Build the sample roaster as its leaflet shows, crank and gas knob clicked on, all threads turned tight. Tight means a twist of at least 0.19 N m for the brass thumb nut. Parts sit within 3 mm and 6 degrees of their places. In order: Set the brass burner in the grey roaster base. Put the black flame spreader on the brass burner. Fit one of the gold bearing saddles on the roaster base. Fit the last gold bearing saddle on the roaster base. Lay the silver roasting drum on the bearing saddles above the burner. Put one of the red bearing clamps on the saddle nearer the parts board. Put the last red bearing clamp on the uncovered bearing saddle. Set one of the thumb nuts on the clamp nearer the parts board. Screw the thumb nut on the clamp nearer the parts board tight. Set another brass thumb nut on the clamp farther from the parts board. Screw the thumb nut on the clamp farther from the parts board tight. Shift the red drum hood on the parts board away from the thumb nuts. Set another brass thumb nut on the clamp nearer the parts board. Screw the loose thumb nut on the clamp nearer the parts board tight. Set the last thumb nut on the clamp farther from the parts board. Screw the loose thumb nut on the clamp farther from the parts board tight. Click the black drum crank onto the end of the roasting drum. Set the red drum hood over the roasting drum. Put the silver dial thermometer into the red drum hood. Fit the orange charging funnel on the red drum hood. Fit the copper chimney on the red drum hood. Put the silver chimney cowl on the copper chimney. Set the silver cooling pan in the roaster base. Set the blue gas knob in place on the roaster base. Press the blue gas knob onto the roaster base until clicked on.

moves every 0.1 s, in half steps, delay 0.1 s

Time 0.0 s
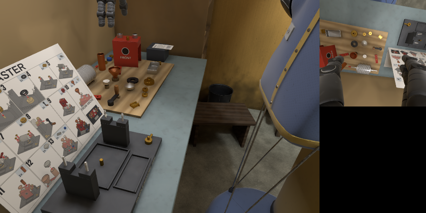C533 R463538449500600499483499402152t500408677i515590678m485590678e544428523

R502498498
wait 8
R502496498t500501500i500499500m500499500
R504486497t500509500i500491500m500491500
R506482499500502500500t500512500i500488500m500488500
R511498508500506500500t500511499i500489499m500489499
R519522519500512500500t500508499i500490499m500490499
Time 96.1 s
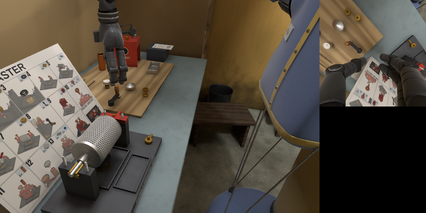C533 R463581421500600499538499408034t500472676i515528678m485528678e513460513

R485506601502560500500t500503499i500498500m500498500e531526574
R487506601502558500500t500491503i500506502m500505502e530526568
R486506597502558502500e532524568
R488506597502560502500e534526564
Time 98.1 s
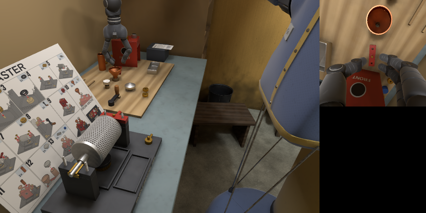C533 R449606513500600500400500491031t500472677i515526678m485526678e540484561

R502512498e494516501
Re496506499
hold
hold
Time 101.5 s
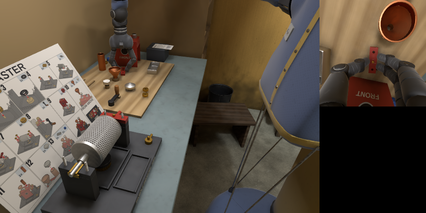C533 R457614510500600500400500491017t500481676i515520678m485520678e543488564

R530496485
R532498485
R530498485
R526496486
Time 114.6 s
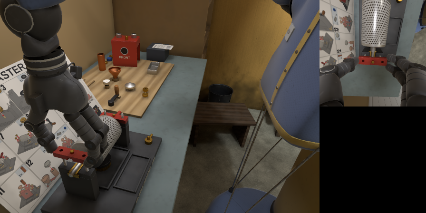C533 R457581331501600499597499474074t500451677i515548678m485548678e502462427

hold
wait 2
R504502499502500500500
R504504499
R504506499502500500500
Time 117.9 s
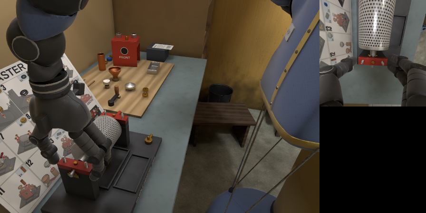C533 R457591331502600501597499474087t500444677i515554678m485554678e500467424

R502482502
R502470500
R502462500
R502468502
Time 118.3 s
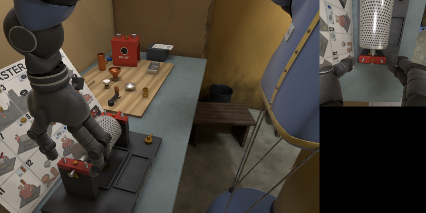C533 R457586331502600501597498474088t500444677i515554678m485554678e501466425

R502484502
hold
hold
R502498500
R502494500t500504500i500496500m500496500
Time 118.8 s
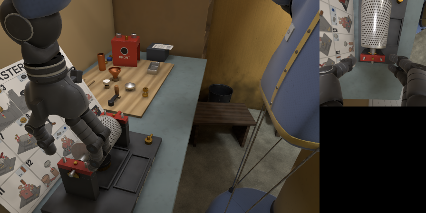C533 R457584331502600501597499474088t500444677i515554678m485554678e502463425

R502476502t500512500i500488500m500488500e508486499
R505456509t500512500i500488500m500488500e511472508
R512450541500494500500t500512500i500488500m500488500e508464541
R519458572500490500500t500512500i500488500m500488500e503464574
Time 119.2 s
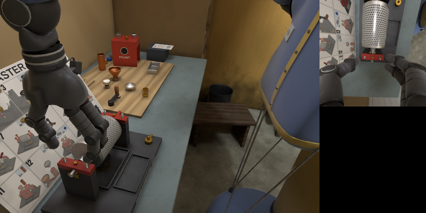C533 R458577334502600502597499476063t500457677i515542678m485542678e504458429

R522476594498488498500t500512500i500488500m500488500e500468595
R525492601500486498500t500512500i500488500m500488500e499478599
R527504601500484498500t500505499i500496499m500496499e500486595
R529510599500484498500t500519494i500486496m500486496
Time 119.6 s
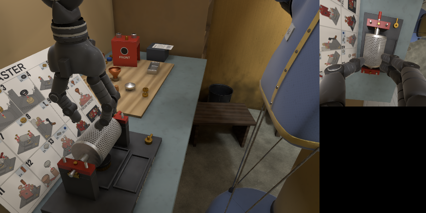C533 R462574353501600501599499484037t500470677i515530678m485530678e504452445

R529510599502486498500t500503499i500498499m500498499
R526510597502486498500t500515495i500487497m500487497
R526512597500486498500t500494503i500502502m500502502e511494585
R526512597500486498500t500505500i500496500m500496500e515492587
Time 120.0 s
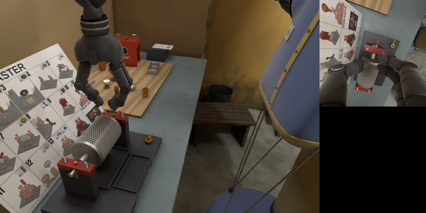C533 R468577374502600501600498496015t500482673i515520675m485520675e505450466

R526510597502484498500t500491503i500505502m500505502e518494584
R526512597502484498500t500494502e520498582
R526512595500486498500e522498584
R526510595500486500500
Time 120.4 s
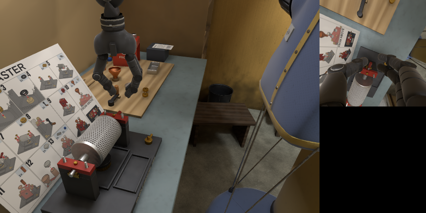C533 R474580399502600500600498508027t500474676i515524678m485524678e511447490

R526512597502486500500
R524512595502486498500
R524512595502486498500e534500578
R526512597500486498500e540500577
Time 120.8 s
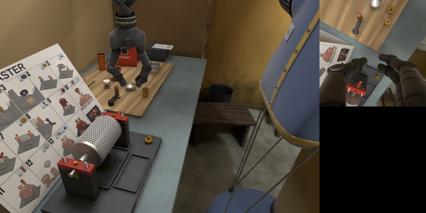C533 R478583418503600501598497518028t500474677i515524678m485524678e516448504

R528516595500486498500
R526522593502486500500
R523532588502486500500
R522544580502488498500e523526561
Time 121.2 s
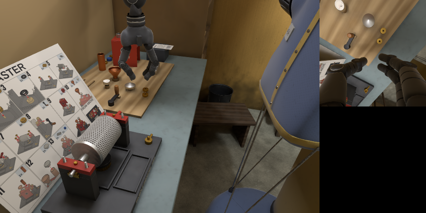C533 R484588439503600501596497528028t500474677i515525678m485524678e525449521

R519556560500490498500e508532543
R513560536500494500500e491556538
R506554515e481572535
R503544504e481560521
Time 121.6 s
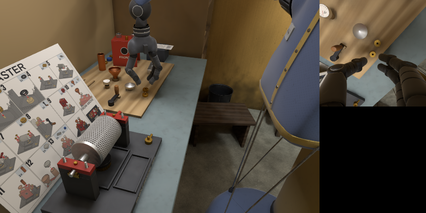C533 R487600451504600500594496534028t500474677i515525678m485525678e527456532

R500532498e482538503
R502524498
R504512497
hold
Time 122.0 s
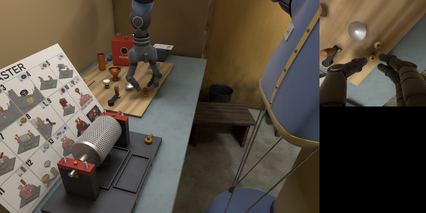C533 R487608451504600501594496534028t500474677i515525678m485525678e524466535

hold
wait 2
R499498494
hold
hold
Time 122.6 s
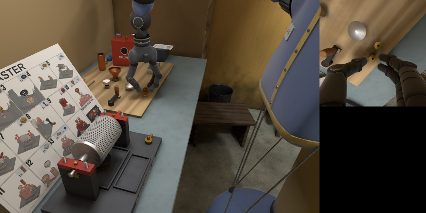C533 R487608451503600501594497534028t500474677i515525678m485525678e523466534

hold
R502510498
R499520496
R499522496
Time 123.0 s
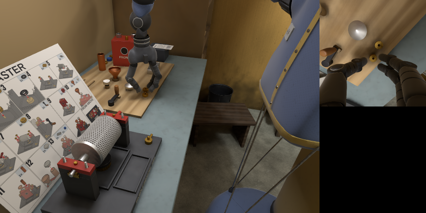C533 R486609451503600501594497534028t500474677i515525678m485525678e522468534

R502518498
R502512498
R502506498
R502502498
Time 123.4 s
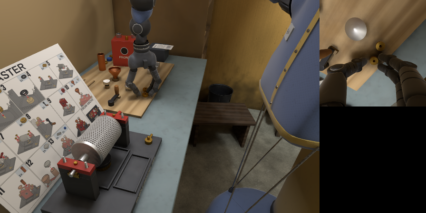C533 R486613450503600501594496534028t500474677i515525678m485525678e521470534

hold
hold
Rt500504500i500497500m500497500
R502498498t500505500i500496500m500496500
R502500498t500505500
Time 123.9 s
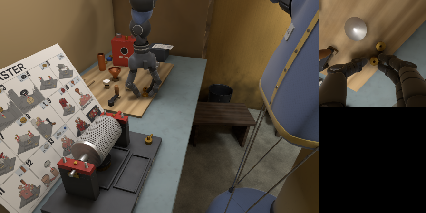C533 R486614450503600501594497534027t500474677i515524678m485524678e521470534

Rt500505500i500496500m500496500
Rt500505500i500496500m500496500
Rt500505500i500496500m500496500
R502498498502498500500t500501500i500496500m500499500
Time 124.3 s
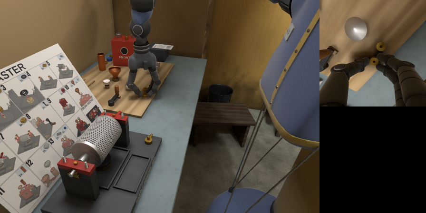C533 R486614450503600501594497534016t500481677i515519678m485519678e521470534

Rt500502499i500499500
R502500498500500500500t500505498i500498499m500497499
Rt500508497i500496498m500495498
Rm500494498
